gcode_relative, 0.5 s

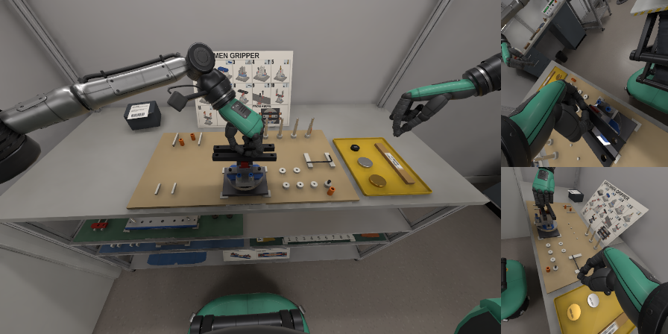R 475 -398 204, -24 24 -94, 71 70 0, 0, tips 9 47 123, 21 48 123, 6 44 68, -10 41 60, -21 40 54. L 463 -11 151, 1 0 -100, 43 90 0, 0, tips 18 -35 106, 19 -55 107, 6 -43 71, -10 -40 63, -21 -39 57. Base. Head -3 40. Camera 147 -5 456, 67 -4 -74, -5 -100 1

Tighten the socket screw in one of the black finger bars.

T1 G91 G1 X0.0 Y0.0 Z0.0 A0.0 B0.0 C0.0 S0.4
T2 G91 G1 X1.2 Y1.3 Z0.0 A0.1 B-0.2 C-1.6 S1.8
T2 M100 (thumb) -0.5 6.6 2.0
T2 M100 (index) -0.6 -5.4 1.8
